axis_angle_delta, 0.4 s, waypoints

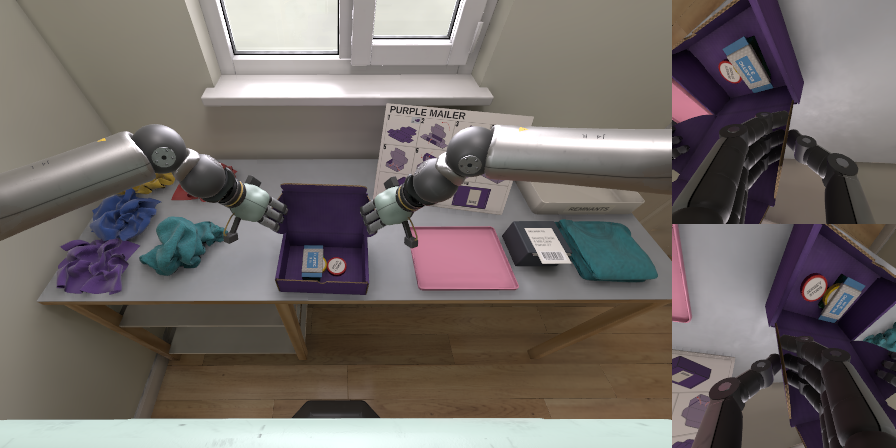R 570 -93 928, 32 35 -88, -44 88 19, 0, tips 0 -10 143, 23 4 145, 0 4 145, -23 5 146. L 580 152 926, 30 -37 -88, 48 85 -19, 0, tips 0 10 144, 23 -3 145, 0 -4 146, -23 -6 146. Base. Head 0 52. Camera 131 0 1481, 61 0 -79, 0 -100 0

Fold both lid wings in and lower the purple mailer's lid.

right position: -1.7 2.3 -0.7; rotation: 0.28 -0.20 -0.94 25.1; gripper: 0.0; thumb: 0.0 2.9 -1.8; index: 0.0 -1.4 -0.7; middle: 0.0 -1.4 -0.8; ring: 0.0 -1.5 -0.7
left position: -1.7 -2.0 -0.5; rotation: -0.33 -0.18 0.93 24.1; thumb: 0.0 -3.0 -1.9; index: 0.0 1.4 -0.8; middle: 0.0 1.7 -0.9; ring: 0.0 1.7 -0.8
base: 0.0 0.0 0.0
head: -0.1 -0.1
